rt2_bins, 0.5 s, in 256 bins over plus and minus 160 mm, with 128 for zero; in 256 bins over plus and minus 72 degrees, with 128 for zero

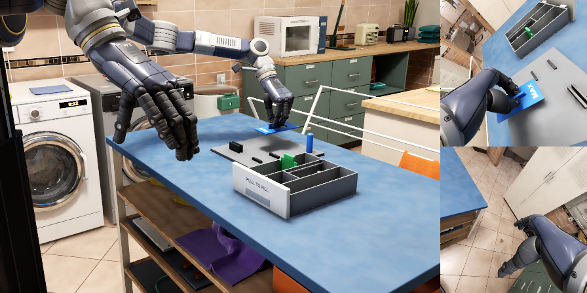R 376 -332 276, 0 0 -100, 94 -34 0, 96, tips 15 -12 123, 21 106 124, 4 106 125, -13 107 122, -28 104 102. L 557 429 89, 0 0 -100, -64 76 0, 1, tips 15 -38 124, 24 -54 125, 7 -54 125, -10 -42 57, -22 -41 52. Base. Camera 528 -888 463, -10 94 -32, 99 10 -1

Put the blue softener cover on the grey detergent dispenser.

0 128 128 128 128 128 128 0 128 128 128 128 128 128 128 128 128 128 128 128 128 128 128 151 48 158 129 130 127 255 128 128 128 128 128 128 128 128 128 128 128 128 128 128 128 128 128 128
